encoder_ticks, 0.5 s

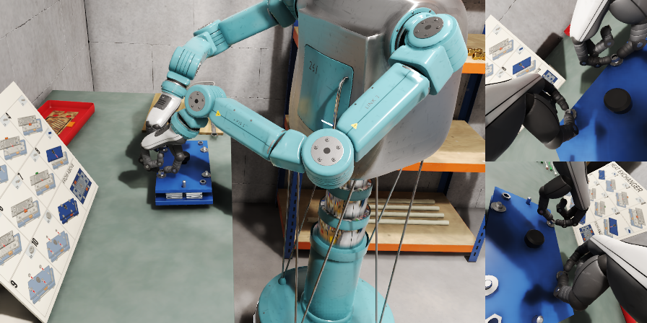R joints 54 45 -63 112 41 -63 34, 491 -145 62, 0 0 -100, 88 48 0, 2, tips 18 34 106, 19 58 108, 7 44 65. L joints 57 11 -62 87 30 -71 32, 533 -27 63, 0 0 -100, -86 52 0, 2, tips 18 -34 106, 19 -57 108, 6 -44 65. Torso joints 317. Base. Camera 799 901 635, -40 -78 -49, -90 43 5
2658,2556,1327,3321,2512,1328,2434,2,18,34,106,19,58,108,7,44,65,2694,2171,1344,3043,2389,1241,2408,2,18,-34,106,19,-57,108,6,-44,65,317,0,0,2048

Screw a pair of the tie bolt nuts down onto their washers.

2614,2429,1349,3347,2257,998,2860,0,18,37,105,19,54,106,7,44,65,2770,2183,1333,2884,2797,1346,1807,0,19,-36,105,19,-53,106,6,-44,65,316,0,0,2048
